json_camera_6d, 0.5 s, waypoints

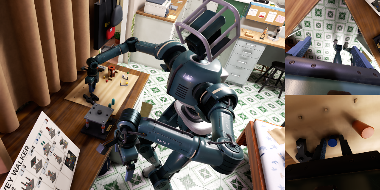R -352 -41 1433, -15 77 62, 31 -55 77, 35. L -69 238 720, -15 77 62, -37 -62 69, 110. Base. Camera 930, 15 -77 -62
{"right": {"position": [-0.352, -0.041, 1.433], "rotation": [-0.939, -0.307, 0.154, 0.308, -0.554, 0.773], "gripper": 0.035}, "left": {"position": [-0.069, 0.238, 0.720], "rotation": [-0.919, 0.124, -0.375, -0.367, -0.623, 0.691], "gripper": 0.110}, "base": [0.000, 0.000, 0.000]}

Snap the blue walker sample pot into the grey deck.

{"right": {"position": [-0.352, -0.041, 1.433], "rotation": [-0.939, -0.308, 0.153, 0.308, -0.554, 0.773], "gripper": 0.000}, "left": {"position": [-0.069, 0.238, 0.720], "rotation": [-0.919, 0.124, -0.375, -0.366, -0.623, 0.691], "gripper": 0.110}, "base": [0.000, 0.000, 0.000]}
